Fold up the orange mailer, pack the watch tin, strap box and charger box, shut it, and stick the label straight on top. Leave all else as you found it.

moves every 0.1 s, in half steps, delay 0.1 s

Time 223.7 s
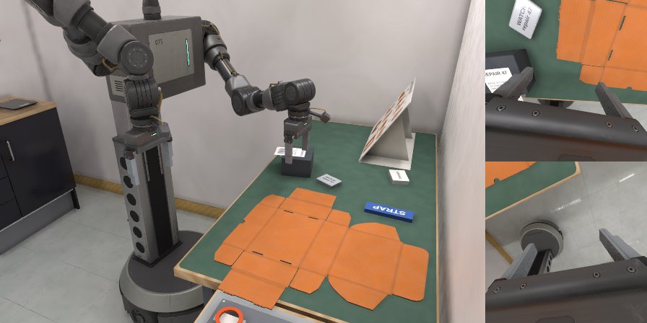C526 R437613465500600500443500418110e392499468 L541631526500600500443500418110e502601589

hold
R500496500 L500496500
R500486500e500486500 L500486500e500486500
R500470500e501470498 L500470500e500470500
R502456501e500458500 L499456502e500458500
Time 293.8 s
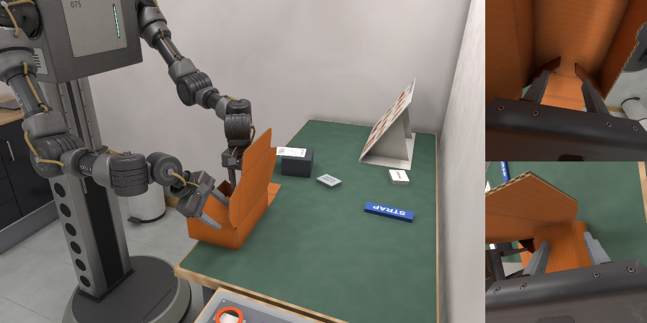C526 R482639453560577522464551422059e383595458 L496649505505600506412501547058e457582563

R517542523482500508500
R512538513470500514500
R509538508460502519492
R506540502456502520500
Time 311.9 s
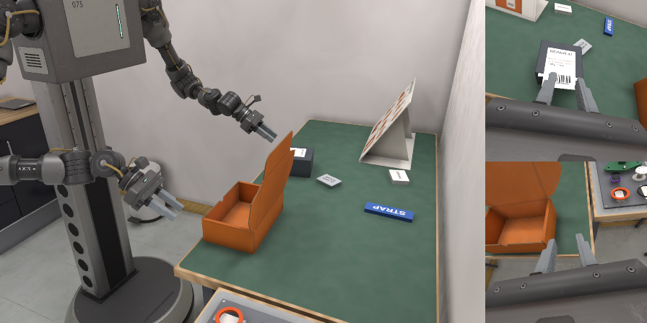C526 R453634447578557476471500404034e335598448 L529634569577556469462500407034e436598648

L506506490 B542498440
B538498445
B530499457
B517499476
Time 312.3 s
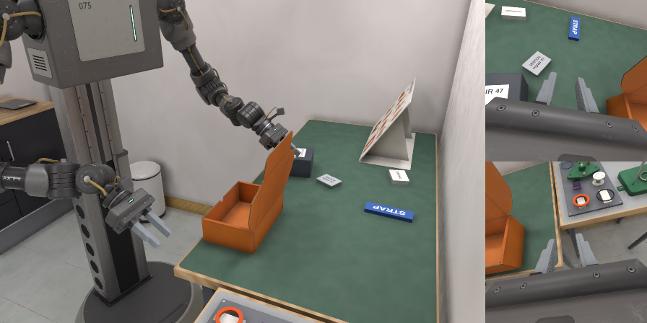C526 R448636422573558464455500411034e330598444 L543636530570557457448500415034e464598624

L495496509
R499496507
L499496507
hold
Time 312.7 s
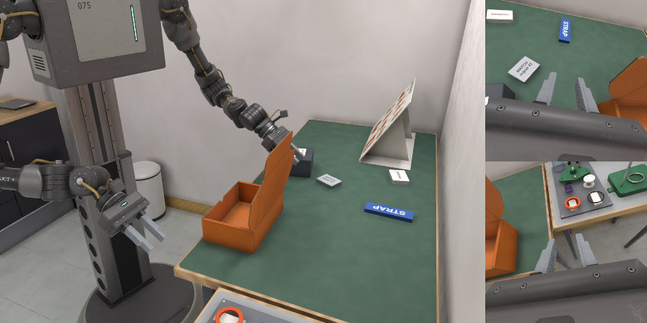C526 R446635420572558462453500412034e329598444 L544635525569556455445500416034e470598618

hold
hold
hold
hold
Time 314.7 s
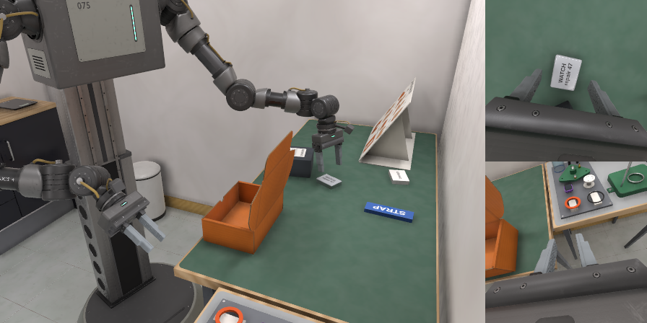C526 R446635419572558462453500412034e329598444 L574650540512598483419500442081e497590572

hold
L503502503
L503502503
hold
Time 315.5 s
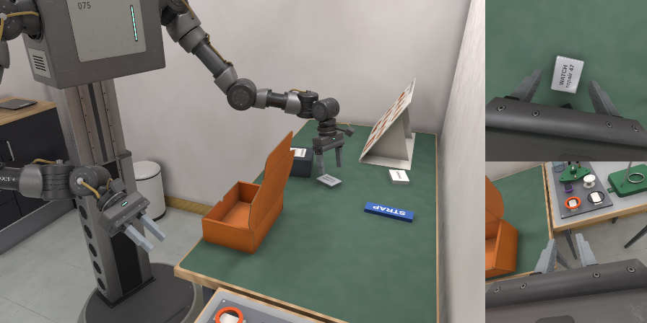C526 R446635419572558462453500412034e329598444 L574653540512598483419500442081e497590572

L498554496
L500538500500500500497
L499522502
L500508500498500499497
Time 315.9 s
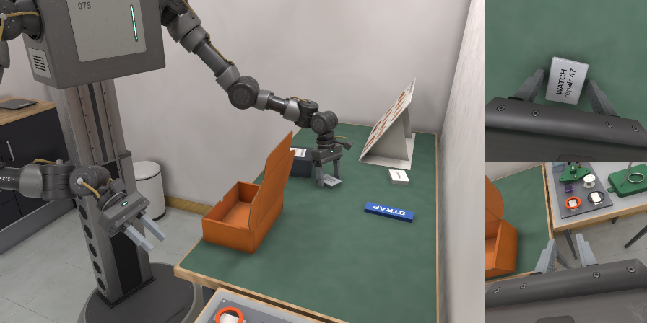C526 R446635419572558462453500412034e329598444 L574664540512598483419500441075e499589573

hold
L500500500500500500497
hold
L500500500500500500497
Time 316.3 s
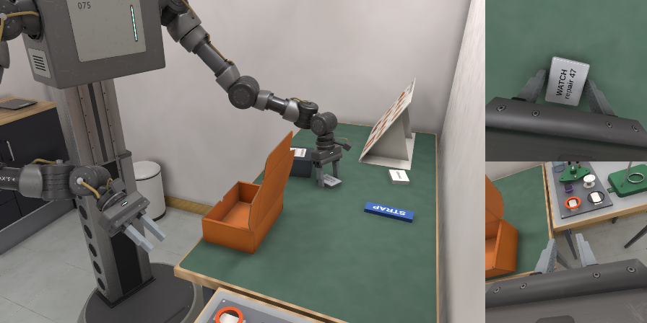C526 R446635419572558462453500412034e329598444 L574665540512598483419500441069e499588574

hold
L498500499500500500497
hold
L500500500500500500497
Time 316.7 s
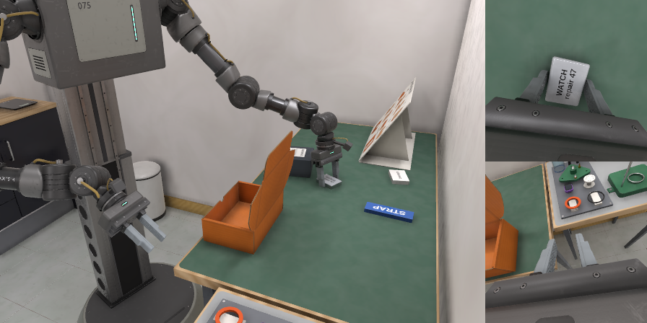C526 R446635419572558462453500412034e329598444 L574665540512598483419500441063e499589574

hold
L500500500500500500497
hold
L500500500500500500497
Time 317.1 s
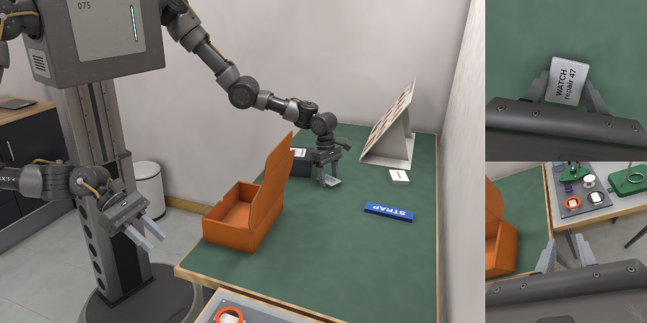C526 R446635419572558462453500412034e329598444 L574665540512598483419500441058e499589574

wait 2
L500494500500500500497
L500472500
L500448500
L499436502
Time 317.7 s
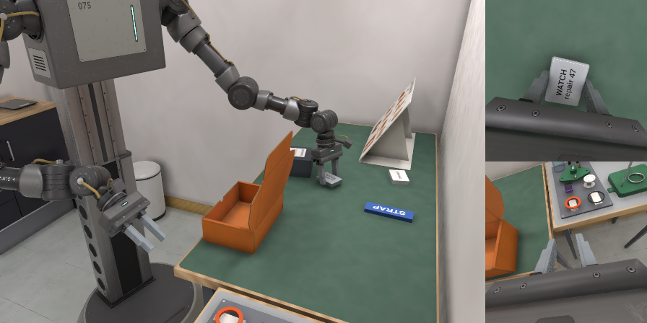C526 R446635419572558462453500412034e329598444 L574663539512598483419500441058e498589574

L499440502
L500462500
hold
L500498500
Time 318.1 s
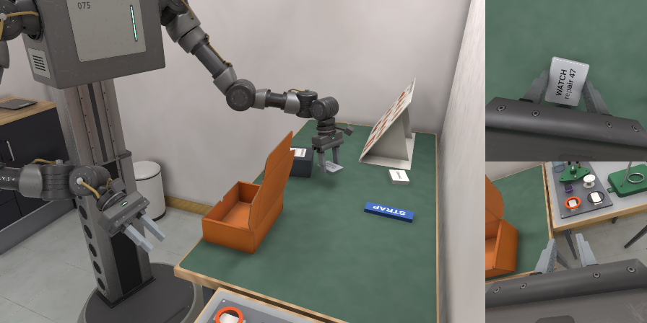C526 R446635419572558462453500412034e329598444 L573651540512598483419500441058e496590572

hold
L493496499500500497500
L458486485498492490500
L417476474497482482500
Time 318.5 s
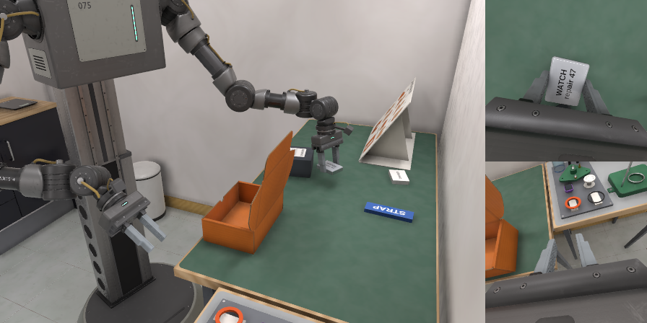C526 R446635419572558462453500412034e329598444 L572651539514598483420501441058e496591572

L390476472497476476500
L380482474497474473500
L378484470495472475500
L381482464494472479500
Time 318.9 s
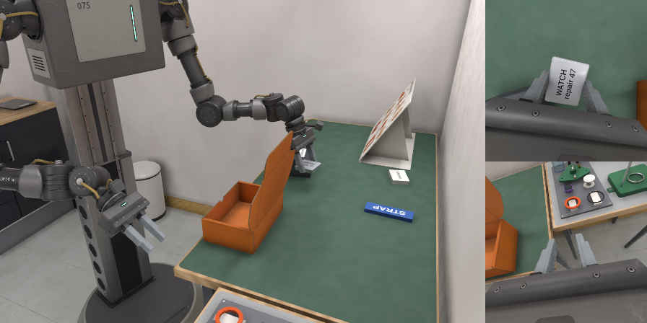C526 R446635419572558462453500412034e329598444 L550646533533593485432513427058e470605575

L385480457493474486500
L385480447494476492500
L393476435496478499500
L400474423496482505500
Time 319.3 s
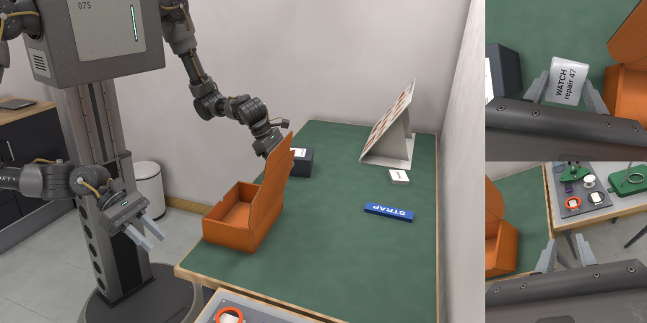C526 R446635420572558462453500412034e329598444 L526641524545589489449516416058e465606597

L412472412497486510500
L420474403498490514500
L428476396498492517500
L435478392499494520500
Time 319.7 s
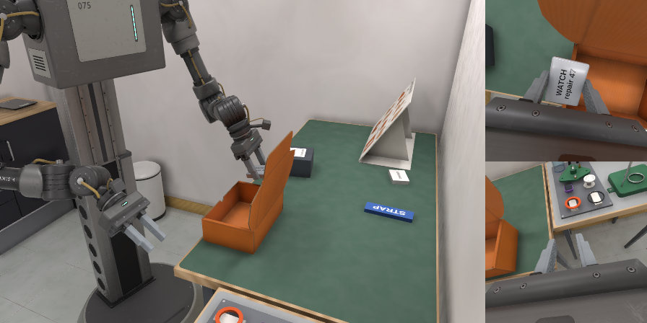C526 R446635419572558462453500412034e329598444 L511637508540591491456511411058e471605586

L442484390499498520500
L446490388499500520500
L450504392499500520500
L458514401497500519500
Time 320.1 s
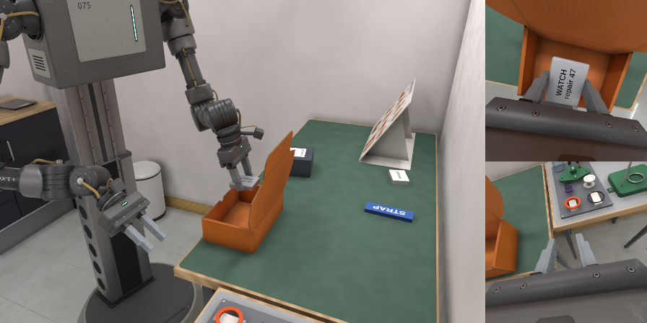C526 R446635419572558462453500412034e329598444 L497633482526596492457504410058e465605561

L472514437498500511500
L488504477
L500500500
hold
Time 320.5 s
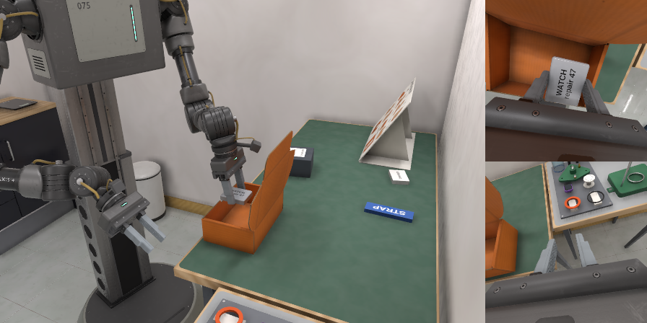C526 R446635419572558462453500412034e329598444 L492636470519598492457500410058e462601548

hold
hold
L500500497
L500498497
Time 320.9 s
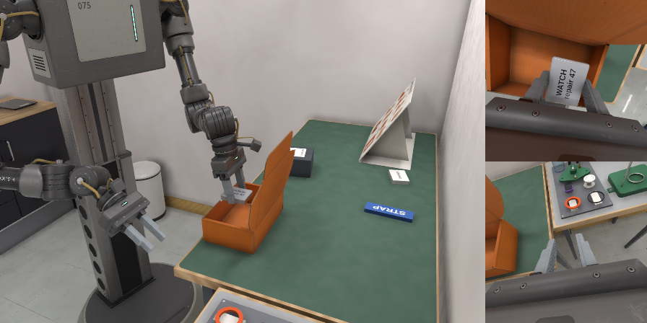C526 R446635419572558462453500412034e329598444 L492636471519598491457500410058e462601548

hold
hold
hold
hold
L500540500
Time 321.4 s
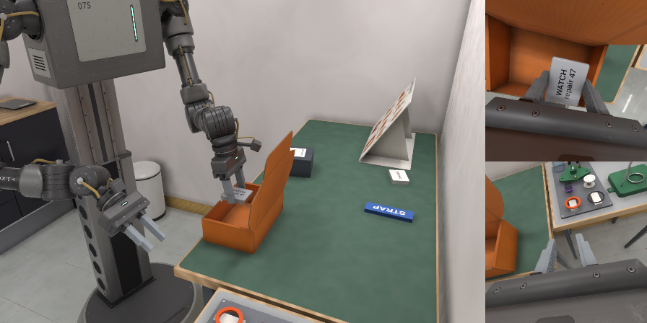C526 R446635419572558462453500412034e329598444 L492635470519598491457500410058e462601548

L500578500
L500592503
L500582503
L500576503
